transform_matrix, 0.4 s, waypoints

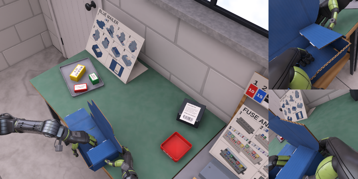R 505 -93 914, -28 88 -39, 96 25 -13, 69, tips 15 8 124, 21 92 125, 4 92 125, -12 90 121, -28 88 109. L 431 26 868, -5 -24 -97, -92 40 -5, 75, tips 16 -2 124, 21 -92 125, 4 -92 125, -12 -90 121, -28 -92 108. Base. Camera 236 -542 2012, 43 47 -77, 74 -67 0
right matrix: 0.017 0.959 -0.284 0.505 0.409 0.252 0.877 -0.093 0.912 -0.131 -0.388 0.914; gripper: 0.069; thumb: 0.015 0.008 0.124; index: 0.021 0.092 0.125; middle: 0.004 0.092 0.125; ring: -0.012 0.090 0.121; little: -0.028 0.088 0.109
left matrix: -0.397 -0.917 -0.048 0.431 -0.887 0.396 -0.237 0.026 0.236 -0.051 -0.970 0.868; gripper: 0.075; thumb: 0.016 -0.002 0.124; index: 0.021 -0.092 0.125; middle: 0.004 -0.092 0.125; ring: -0.012 -0.090 0.121; little: -0.028 -0.092 0.108
base: 0.000 0.000 0.000

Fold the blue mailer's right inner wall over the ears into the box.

right matrix: 0.019 0.958 -0.287 0.505 0.409 0.254 0.876 -0.092 0.912 -0.134 -0.387 0.914; gripper: 0.067; thumb: 0.015 0.009 0.124; index: 0.021 0.090 0.125; middle: 0.004 0.090 0.125
left matrix: -0.560 -0.817 -0.135 0.431 -0.791 0.576 -0.207 0.036 0.247 -0.010 -0.969 0.857; gripper: 0.074; thumb: 0.015 -0.003 0.124; middle: 0.003 -0.093 0.125; ring: -0.014 -0.096 0.122
